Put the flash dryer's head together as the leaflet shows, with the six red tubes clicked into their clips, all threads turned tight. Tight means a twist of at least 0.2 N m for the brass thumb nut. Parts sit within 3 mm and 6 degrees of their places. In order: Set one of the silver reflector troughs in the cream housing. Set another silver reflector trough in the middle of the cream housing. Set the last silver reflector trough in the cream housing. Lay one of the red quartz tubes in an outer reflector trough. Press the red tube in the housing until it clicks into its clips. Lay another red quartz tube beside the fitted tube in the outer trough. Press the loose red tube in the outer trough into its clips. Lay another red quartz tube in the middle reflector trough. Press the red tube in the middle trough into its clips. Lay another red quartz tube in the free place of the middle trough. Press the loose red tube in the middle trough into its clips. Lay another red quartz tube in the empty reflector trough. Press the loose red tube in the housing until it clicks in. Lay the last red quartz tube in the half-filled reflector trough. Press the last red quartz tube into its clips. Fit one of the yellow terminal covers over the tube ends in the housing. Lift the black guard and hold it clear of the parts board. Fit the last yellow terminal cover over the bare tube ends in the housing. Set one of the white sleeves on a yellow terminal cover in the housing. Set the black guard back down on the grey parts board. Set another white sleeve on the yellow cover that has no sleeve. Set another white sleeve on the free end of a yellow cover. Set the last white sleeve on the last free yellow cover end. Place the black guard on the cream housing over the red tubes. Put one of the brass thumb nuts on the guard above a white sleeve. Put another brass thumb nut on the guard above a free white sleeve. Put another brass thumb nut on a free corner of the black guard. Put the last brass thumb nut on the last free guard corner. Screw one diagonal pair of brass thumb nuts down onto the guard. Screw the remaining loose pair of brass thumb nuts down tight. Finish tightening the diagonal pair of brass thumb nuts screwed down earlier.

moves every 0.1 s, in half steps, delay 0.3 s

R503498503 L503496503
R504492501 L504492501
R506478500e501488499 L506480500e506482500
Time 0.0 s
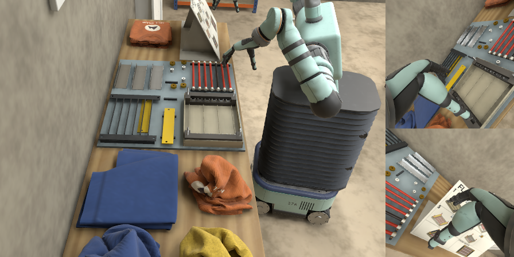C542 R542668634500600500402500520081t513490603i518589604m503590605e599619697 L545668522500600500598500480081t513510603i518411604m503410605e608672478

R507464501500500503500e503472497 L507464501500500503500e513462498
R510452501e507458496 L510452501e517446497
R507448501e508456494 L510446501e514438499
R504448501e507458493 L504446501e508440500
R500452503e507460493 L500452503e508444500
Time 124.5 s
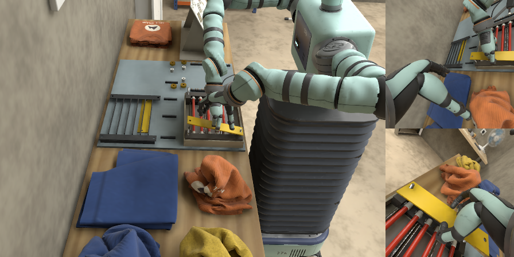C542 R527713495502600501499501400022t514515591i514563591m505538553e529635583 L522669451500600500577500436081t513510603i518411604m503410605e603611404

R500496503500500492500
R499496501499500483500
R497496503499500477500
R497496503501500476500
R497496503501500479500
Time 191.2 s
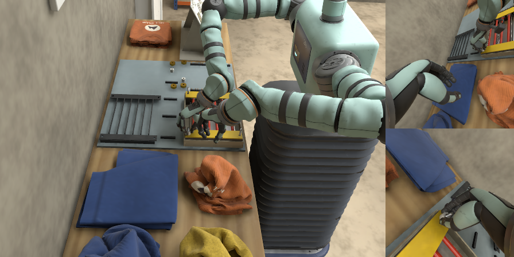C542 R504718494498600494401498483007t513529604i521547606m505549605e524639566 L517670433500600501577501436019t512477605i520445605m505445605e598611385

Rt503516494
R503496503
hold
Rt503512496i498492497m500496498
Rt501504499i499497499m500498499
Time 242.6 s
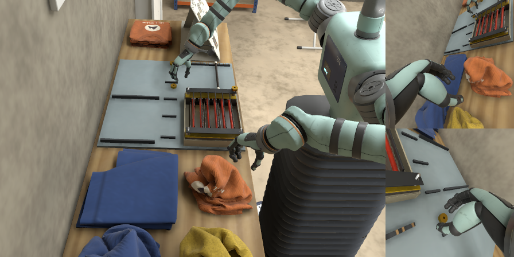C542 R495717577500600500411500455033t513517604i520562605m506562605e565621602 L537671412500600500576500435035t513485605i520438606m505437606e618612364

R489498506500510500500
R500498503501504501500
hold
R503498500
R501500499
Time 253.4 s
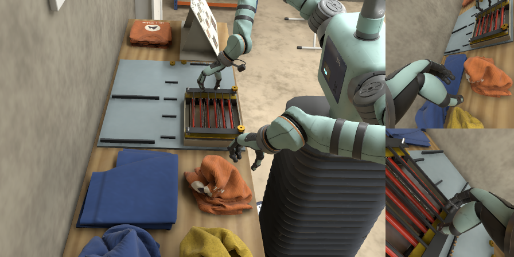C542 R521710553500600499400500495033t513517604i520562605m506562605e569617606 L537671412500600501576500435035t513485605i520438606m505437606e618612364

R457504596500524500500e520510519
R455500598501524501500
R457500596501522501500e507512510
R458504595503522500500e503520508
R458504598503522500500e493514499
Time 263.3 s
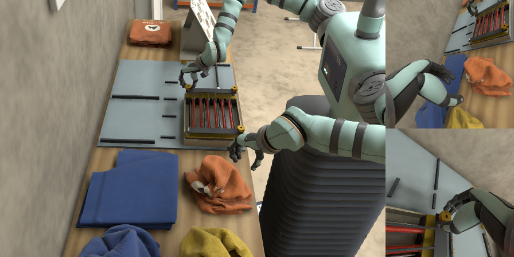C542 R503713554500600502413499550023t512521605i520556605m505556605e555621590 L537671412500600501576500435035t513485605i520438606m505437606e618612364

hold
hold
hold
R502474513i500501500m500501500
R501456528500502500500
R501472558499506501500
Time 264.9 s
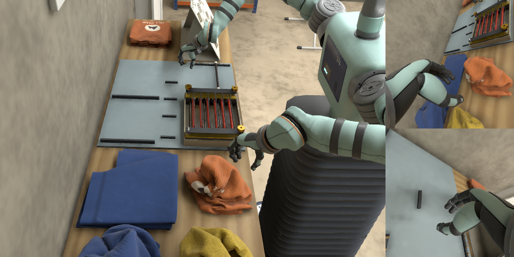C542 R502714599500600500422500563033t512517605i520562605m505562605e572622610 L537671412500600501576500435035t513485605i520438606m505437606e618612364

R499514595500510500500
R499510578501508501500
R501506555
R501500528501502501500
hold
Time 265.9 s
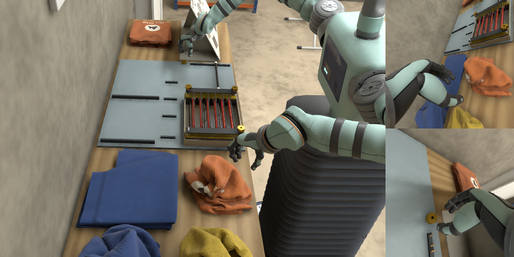C542 R501719628500600500429500571033t512517605i520562605m505562605e575628613 L537671412500600500576500435035t513485605i520438606m505437606e618612364

R503498497
hold
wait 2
R496514496
R491530492
R494530492497502500500
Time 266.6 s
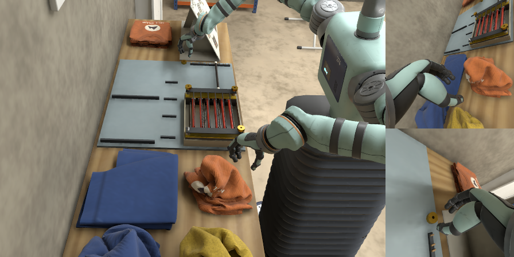C542 R501719628500600500429500571033t512517605i520562605m505562605e575628613 L537671412500600500576500435035t513485605i520438606m505437606e618612364

R497524494
R500520497500500500500
R503518500
R503508500
hold
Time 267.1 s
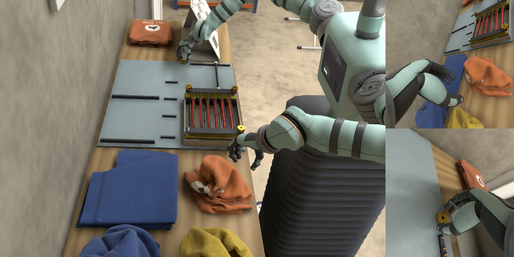C542 R499726626500600499430501571033t512517605i520562605m505562605e572632611 L537671412500600500576500435035t513485605i520438606m505437606e618612364

hold
Rt501503500i500497500m500497500
Rt501506500i500495500m500495500
Ri500495500m500495500
Rt500505500i500495500m500495500
Rt500505500i500495500m500494500
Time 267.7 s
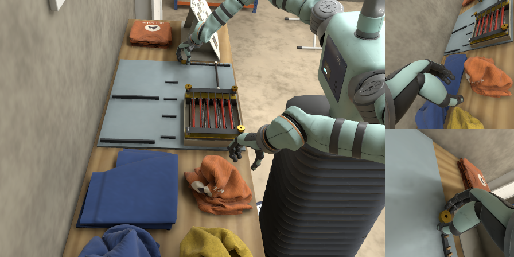C542 R499728626500600500430501571028t513519605i520560605m505560606e571634611 L537671412500600500576500435035t513485605i520438606m505437606e618612364

Rt500499500i500495500m500494500
Rt500504499i500498500m500498499
Rt501513496i499496498m500496497
Rt502521493i499494497m500494496
Ri499493497m500492496
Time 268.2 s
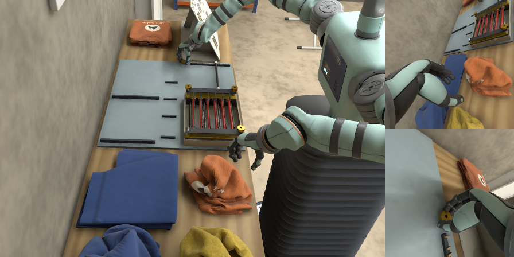C542 R499728626500600500430501571021t513521605i520554606m505554606e571634611 L537671412500600500576500435035t513485605i520438606m505437606e618612364

Rt501516495i499493498m500492497
Rt501512497i499494499m500493498
hold
hold
hold
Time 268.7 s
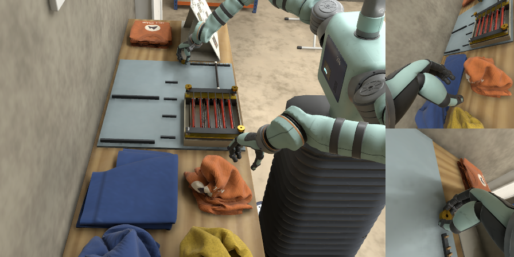C542 R499728626500600500430501571018t513525604i520555605m505555605e571634611 L537671412500600500576500435035t513485605i520438606m505437606e618612364

R500470489
R495446470500498500500
R488454440500496500500
R481474409500494500500
R476482396500494500500
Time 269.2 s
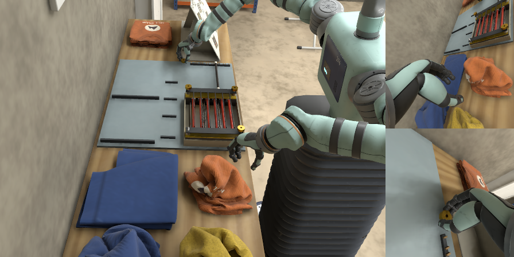C542 R498724625500600500430501571018t513524604i520554605m505555605e572633611 L537671412500600500576500435035t513485605i520438606m505437606e618612364

R476484396500494500500e460494463
R476484396500494500500e460488458
R479484396500494500500
R483484394500494500500
R486482394499494501500
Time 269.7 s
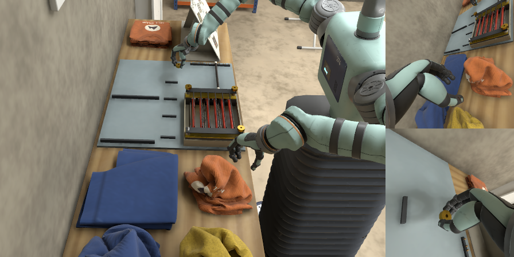C542 R493718600500600500426500567018t513524604i520554605m505555605e566628606 L537671412500600500576500435035t513485605i520438606m505437606e618612364

R491482396500494500500t501513496m500492497
R493484396500494500500e462492440
R498484394500494500500m500493497
R503482394500492500500
R510484395499492499500
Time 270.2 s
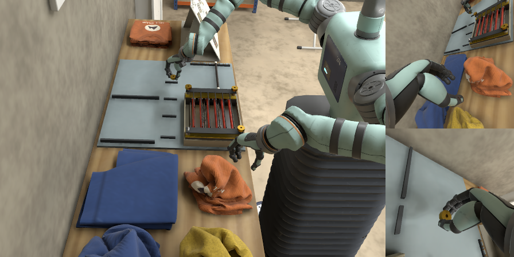C542 R488714570500600500422500563018t513524604i520554605m506555605e557627594 L537671412500600500576500435035t513485605i520438606m505437606e618612364

R515484396497494500500
R519484397499494501500
R525482397500494500500
R529484398500494500500e483490430
R529484398500494500500e486490424
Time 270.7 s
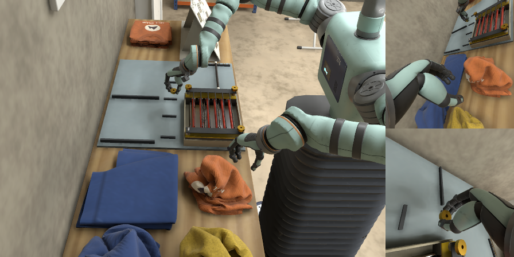C542 R491710538500600500418500557018t513524604i520554605m506555605e548625575 L537671412500600500576500435035t513485605i520438606m505437606e618612364

R530484400499494499500
R532484401499494499500
R532484401500494500500
R531486406499494501500
R524502430t501515496i499493498m499492497
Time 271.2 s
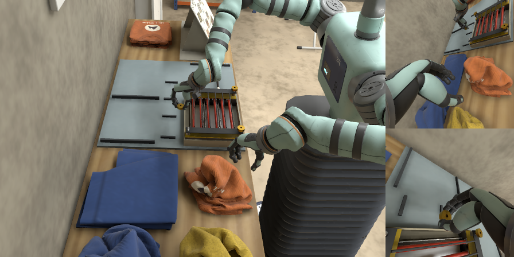C542 R497707513500600500415500553018t513524604i520554605m506555605e545623559 L537671412500600501576500435035t513485605i520438606m505437606e618612364

R514518461500498500500t502517494i499492497m499491496
R507516484t502518494i499491497m499490496
Rt501512497i499494499m500493498
Ri499495499
hold
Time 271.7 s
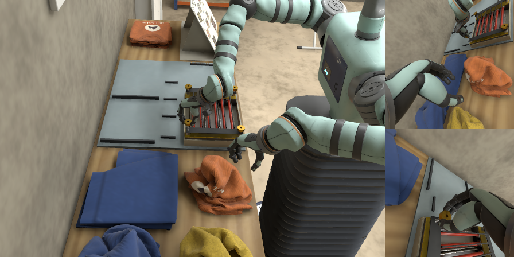C542 R503708494500600501414500550017t513524604i520554605m505555605e545625543 L537671412500600501576500435035t513485605i520438606m505437606e618612364

Ri499494498
hold
hold
R503496506
hold
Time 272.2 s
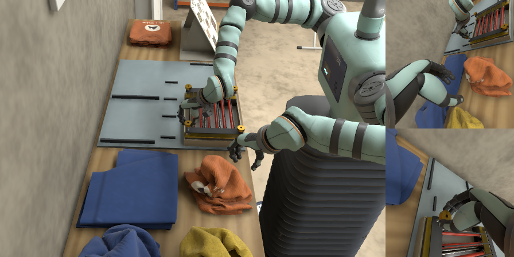C542 R503709493500600500414500550018t513524604i520554605m505555605e545625542 L537671412500600501576500435035t513485605i520438606m505437606e618612364

hold
hold
R501498501
R503502500500500503500
R506504500
R504504501
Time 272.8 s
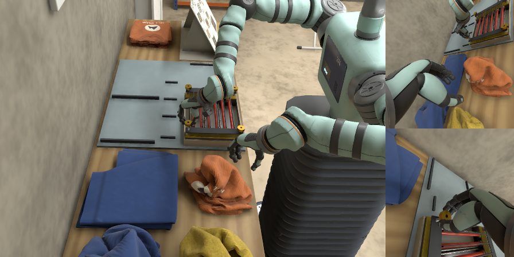C542 R503709494500600500414500550018t513524604i520554605m505555605e545625542 L537671412500600501576500435035t513485605i520438606m505437606e618612364

R503504503501500501500
R503502503
R501502501
R501502501
R501502501
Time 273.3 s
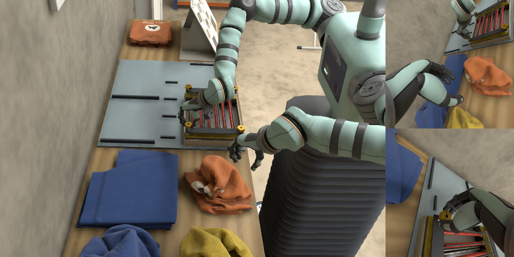C542 R504710494499600501414498550018t513524604i520554605m505555605e545626541 L537671412500600501576500435035t513485605i520438606m505437606e618612364

R503504503
R503506503
hold
hold
hold
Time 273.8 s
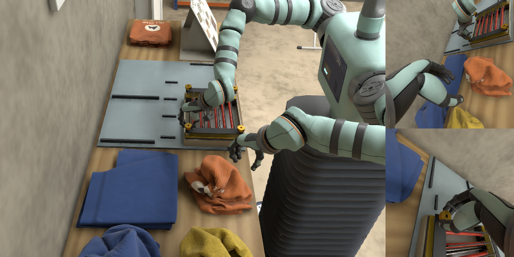C542 R504712494499600501414498550018t513524605i520554605m505555605e545627541 L537671412500600501576500435035t513485605i520438606m505437606e618612364

Rt501510497i499496499m500495498
Rt500503499i500499499m500498499
Rt500499500i500501500m500501500
Rt500499500i500501500m500501500
Rt500498500i500502500m500502500
Rt500498500i500503500m500503500
Rt500495500i500505500m500505500
hold
Rt500497500i500503500
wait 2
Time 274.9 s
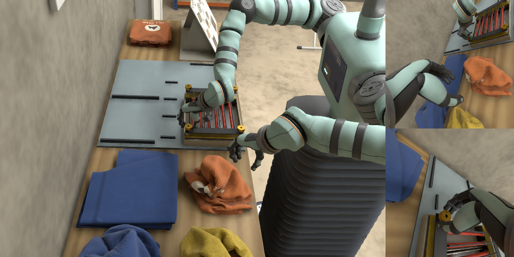C542 R504713494499600501414498550026t513520605i520558605m506559606e545628541 L537671412500600501576500435035t513485605i520438606m505437606e618612364

hold
R506472505500494500500t500501500m500499500
R510452512500486500500
R513464518500476500500
R513486518500468500500
R515496519499464499500
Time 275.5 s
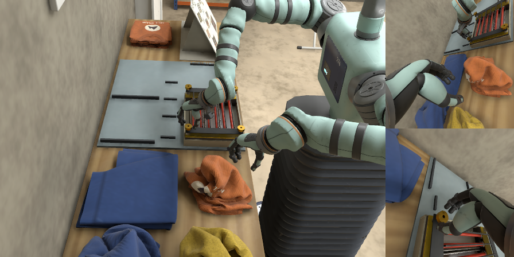C542 R504709494498600501412498547031t513517605i520561605m506561606e545626542 L537671412500600501576500435035t513485605i520438606m505437606e618612364

R515498522499464499500
R516498523500462500500
R518498522500462500500 L500498506t500497500i500502500m500503500
R518498522500464500500e507494548 L491510530499492499500t500495499i499503499m500503499
R518498522500464500500e509496546 L479522557499482499500t500498500i500502500m500502500
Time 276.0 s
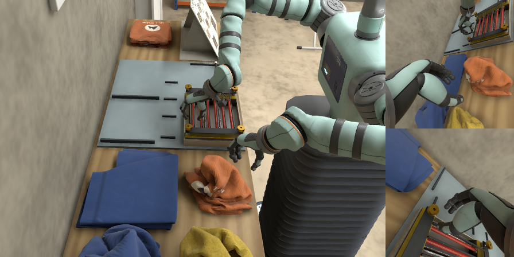C542 R508706499498600500402498518030t513518605i520561605m506561606e545622555 L537671412500600501576500435035t513485605i520438606m505437606e618612364

R516498523500462500500 L472532577499476501500e419550496
R516498523500462500500 L466536589499474501500e404554503
R516498523500464497500 L464536595501472501500e390560518
R516498523500464497500 L465536596501472501500e386568531
R518498522500462500500 L467536595500472503500
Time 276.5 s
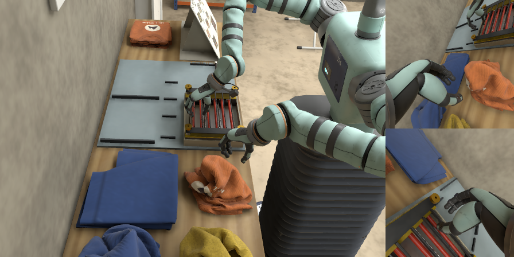C542 R512706505498600500402498482030t513518605i520561605m506560606e547621569 L532677425501600500584499446030t513482604i520440605m505439606e607619362

R518498522500462500500 L466536592499472501500
R518496522499464499500 L466536592499472501500
R518498522499464499500 L468540593499472501500
R518498522500464500500e515482522 L466540592500472500500
R518498522500462500500e513472512 L466538592500470500500
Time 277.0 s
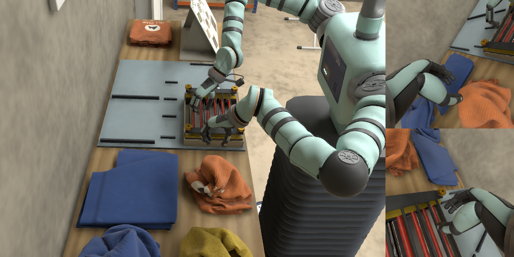C542 R516706510499600500414499449030t513518605i520561605m506560606e551621581 L521688450501600500595499470030t513482605i520440606m505439606e577636372

R516498521500462500500 L466538592499470501500
R516498521500464500500 L466540592500472503500
R519498521501464499500 L466542589501474501500
R518496519501462499500 L468538585500474500500
R518496519500462500500 L474530569499478501500
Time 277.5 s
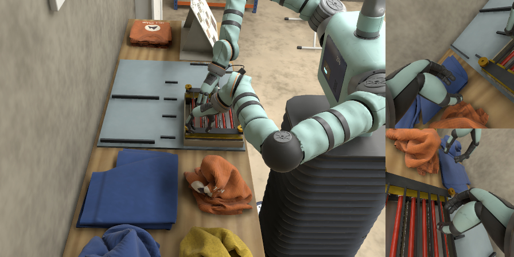C542 R520707516499600499438498422030t513518605i520561605m506560606e555616587 L511699475500600500600500497030t513482605i520440606m505439606e554647398

R518498519500464500500 L483520550499484501500
R519498518501462499500 L494510524500492500500
R519498518501462499500 L500502506
R518496516501464499500
R516498518501464499500e495498485
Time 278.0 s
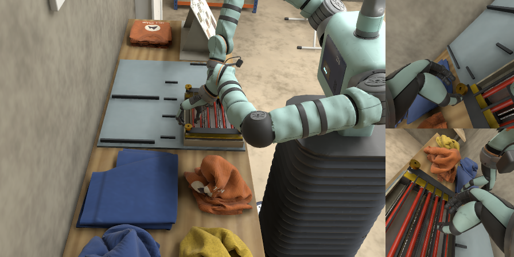C542 R524707522499600499469498405030t513518605i520561605m506560606e556606582 L504707494500600500599500517030t513482605i520440606m505439606e547654425

R518498519500462500500e497504497
R518498522500462500500e497508503
R518498519500462500500e497508503
R518498519501464499500e496510502
R518498519501464499500e497510506
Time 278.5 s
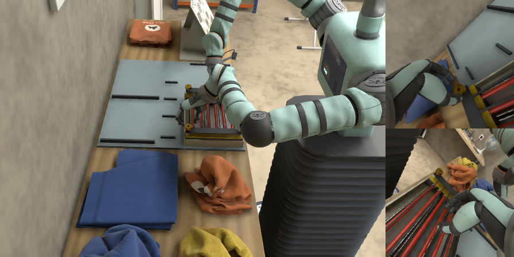C542 R529707528500600499504499400030t513518605i520561605m506560606e556602577 L504708494500600500599500517030t513482605i520440606m505439606e547655426

R516496518500462500500e498518514
R518498516500462500500e499520518
R518498519501464501500e499518516
R516498521501464501500e499518516
R518498519500462500500e499522518
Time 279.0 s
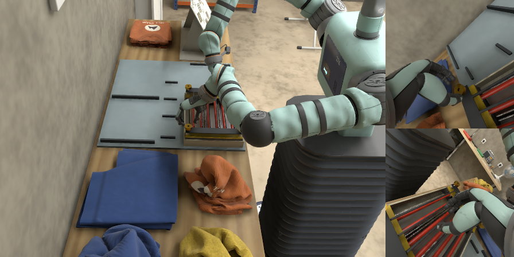C542 R533707533500600499539499408030t513518605i520561605m506560606e556605580 L504708494500600500599500517030t513482605i520440606m505439606e547655426

R519498518500462500500e499524518
R518498519500464500500e499524516
R516498518500464500500e501524517 L501498499
R516496518501462499500e501520514
R518496519503462500500e499522513
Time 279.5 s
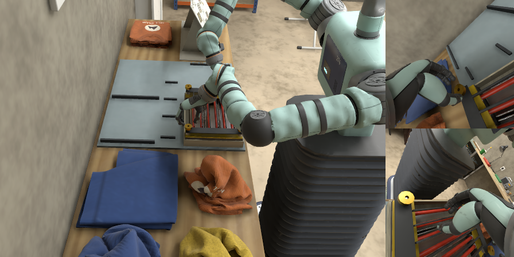C542 R537707539500600499568499427030t513518605i520561605m506560606e556609586 L504708494500600500599500517030t513482605i520440606m505439606e547655426

R518498519501462501500e500518511
R518498519500462500500e497512503
R518498519500464500500e494504492
R516496518500464500500
R518498516501462499500
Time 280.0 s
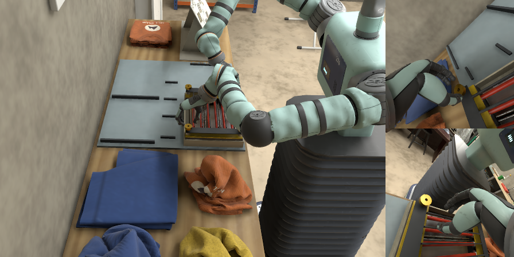C542 R542707545500600499590500456030t513518605i520561605m506560606e557614590 L504708494500600500599500517030t513482605i520440606m505439606e546655426

R519496518501462499500e497502497
R518498519501464501500e500504503
R518498519501464501500
R518498519500464500500
R515496514500470500500
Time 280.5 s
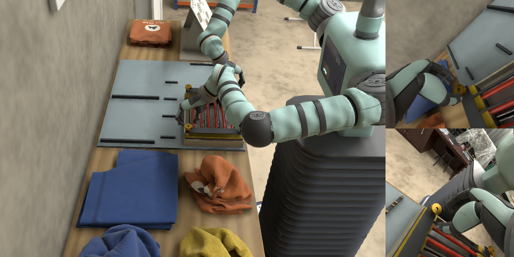C542 R546707550501600499599499490030t513518605i520561605m506560606e557614589 L503707494500600500599500517030t513482605i520440606m505439606e546655426

R510498510500478500500
R507498504
hold
R503496500501500501500
hold
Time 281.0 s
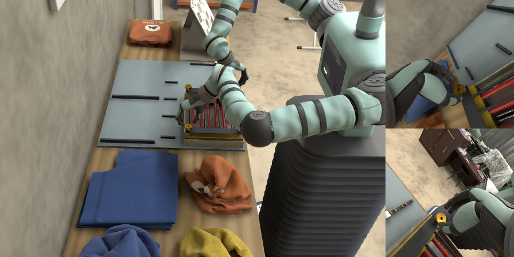C542 R549708554500600499599500517030t513518605i520561605m506560606e557612588 L504708494500600500599500517030t513482605i520440606m505439606e547655426

hold
hold
hold
R501498496
hold
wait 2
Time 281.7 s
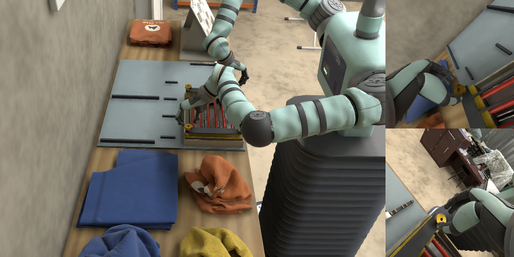C542 R549707555500600500599500517030t513518605i520561605m506560606e557612588 L504708494500600500599500517030t513482605i520440606m505439606e547655426

R504502498 L503502497
R506510497 L503508497501498501500
R504514496501498499500 L501512499
R503514497 L501514499
R501512499 L501512499500500500500
R503510500t500501500i500498500m500499500 L501508499i500501500m500501500
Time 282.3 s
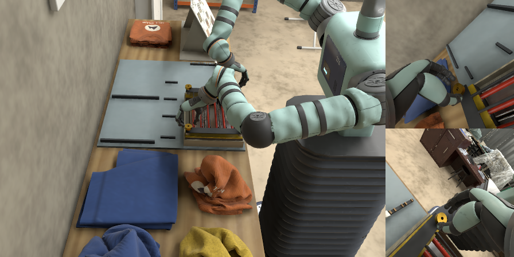C542 R549709554500600500599500517030t513518605i520561605m506560606e556613588 L504709494500600500598500518030t513482605i520440606m505439606e547656426

R503506500t500504499m500497499 L501506499t500496499i499503499m500503499
R503502500t500502500m500497500 L504504498t500498500i500503500m500503500
R501500499t500504500i500495500m500495500 Lt500495500i500505500m500505500
R503498497500502500500m500495500 L501498499500502500500m500505500
Rt499504500i500495500m500495500 Lt500496500i500505500m500505500
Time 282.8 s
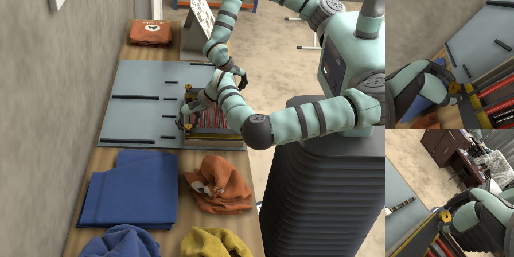C542 R549713554501600500598499518027t513520604i520559605m506559605e555616586 L503713494500600500598500518027t513481604i520442605m505441605e547658426

Rt499499500i500495500m500499500 Lt500501500i499500500m500505500
R501498499500502503500i500495500 Lt500494499i499503499m500502499
R501498499500510503500t500506498i499498499m500496498 L504496498500508500500t501488497i499506498m500504498
R501498499500546500500t501512497i499496498m499493497 L504498498500546500500t501483495i499508498m500506497
R503498500500584500500t501517495i498493497m499491496 L501498499500586500500m500507496e508490439
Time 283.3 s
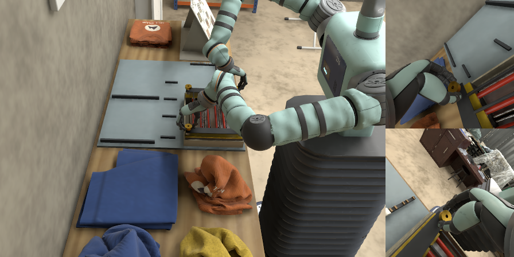C542 R549713554501600500599499517021t513520605i521554606m506555606e555616586 L503713494500600500599500517021t513479605i520445606m505446606e547658426

R503496500500602500500t502515497m500493498 L503496500500604500500t501485495i499510497m500508496
R504496498500608500500t502516496m500493498 L504498498501608499500m500508497
R504496498499606501500e557504564 L504498498501608499500
R506496500499602501500 L504496498503604500500
R504496498499600501500 L503496497501600501500
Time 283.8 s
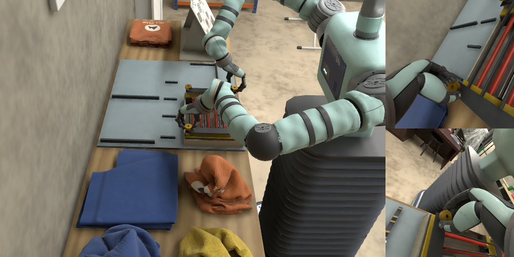C542 R549713554500600501589500455018t512523604i520554605m505553605e561619598 L504713494501600499589499455017t513476604i520445605m505446605e549656415

R504496498500600500500t503515496 L501496499501598501500t502486496
R504496498500598500500t502507498i500497499m500496498e554494533 L503496500503598500500t500493499i499505499m500504499
R504498498500594500500t501500500i500501500m500499500e542490523 L503496500501596499500t499500500i499500500m500499500
R506498497499570501500t501499500m500501500e523488510 L504496498501572499500t499501500i500499500m500499500
R504496498499504501500t501498500i500501500m500501500 L504496498501504501500t500501500i500498500m500498500
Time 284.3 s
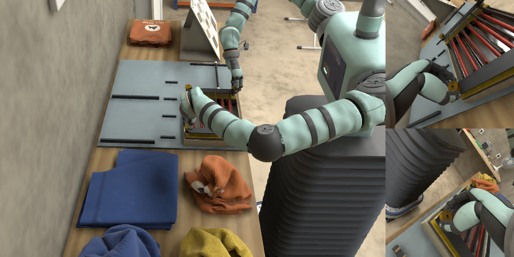C542 R549713554500600501505501400018t511523604i520554605m505554606e580618614 L503713494500600500506500400018t513476604i521445605m505446605e549657416

R504496498500444500500t501498500i500502500m500502500 L504498498499444501500t500502500i500498500m500498500
R506496497500416500500t500497500i500503500m500502500 L503498497499416501500i500497500m500497500
R503496497500404500500t500498500 L501496499500404500500t500502500
R501498499500402500500i500501500m500501499 L503496497501402499500t500501500
R500498500500404500500t501500500m500502499 L506498500501404499500e501492490
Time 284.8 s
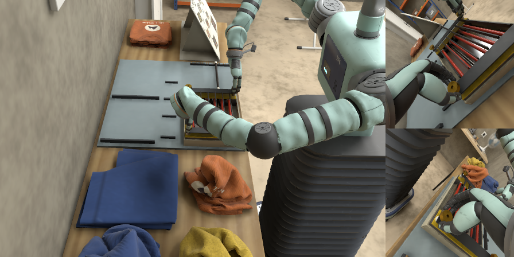C542 R550713554500600501504501400024t511521604i520557605m505557606e583620617 L504713494500600499505499400024t512479604i520442606m505443605e549658418

R500496500500402500500i500501500m500502500 L504496501501404501500m500499500
R501496499501396499500t501500500 L500496500501396501500
R501496499503392500500t501503500i500498500m500497500 L499494499501390501500t500496500i500504500m500504500
R501498499501390501500t501505500i500496500m500495500 L500496497499390501500t500495500i500506500m500505500
R500498500501400501500t501500500m500495500e452480428 L501496499499400501500i500506500m500505500
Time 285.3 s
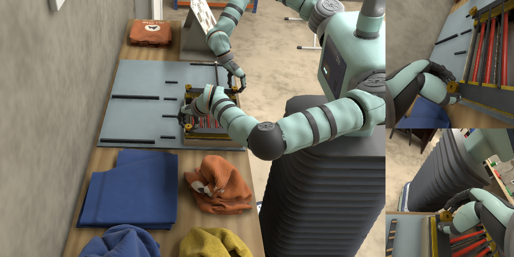C542 R550713554500600499582500443027t512519604i520558605m505559605e569624607 L504713494501600500582499443026t512480604i520441606m505441605e549652412

R501496499503440500500t500499500i500496500m500495500 L503496500497440503500t501501500i500506500m500506500
R503496500503492500500i500496500m500499500 L503496500497490500500t502495499i499503499m500502499
R503496500501548501500t500505500i499499500m500498499 L503498500499546499500t503488497i499505498m500504498
R503498500500590503500t501511498i499497499m500496498 L503498500500588500500t503482495i498507497m500507496
R503498500499606501500t501513497i499496498m500494497 L504496498500606500500t502485496m500506498
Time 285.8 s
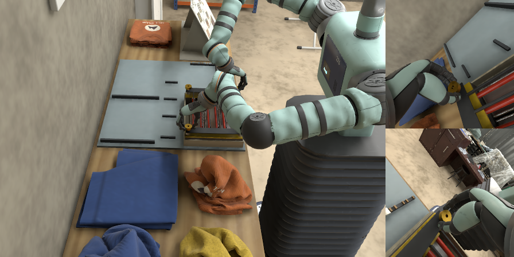C542 R549713554501600500599499516022t513520604i520555605m505554606e556620591 L504713494500600501599500516020t511479605i521446606m505445606e547656425

R504498501500608500500t502513496i499494498e558512567 L504498498500608500500m500506498
R504496501500604500500t503514496m500494498 L503498500500604500500t501486496i499509498e503476470
R506496500500600500500t504515496i499494498 L503496500500600500500t501485495i499510497m499507497
R506496500499600501500 L501496499501598499500
R506496500499600501500i499493498m499493497 L501496499503598500500t501486496i499509497
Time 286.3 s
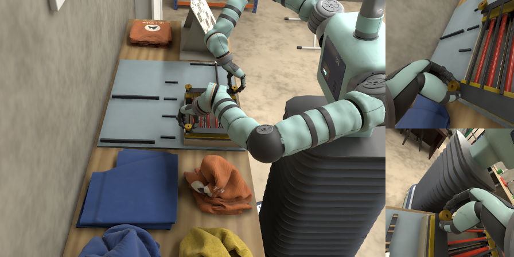C542 R549714554500600501578501437018t511523604i520554605m505553604e567623605 L504714494501600499577499437018t513476604i520445605m506445605e549655412

R506496500500596500500t502507499i500497500m500496499 L503496500501596501500t500493498i499504499m500503499
R506498500500592500500t501500500i500501500m501500500 L503496500501594501500t500501500i499500500m501500500
R506498497499574501500t500499500m500501500 L506496500503574500500i500499500m501499500
R506498497499508501500t501498500i500501500m500501500 L506496500501508501500t500502500i500499500m500498500
R506496497500444500500t501498500i500502500m500502500 L503496500499444501500t500502500i500498500m500497500
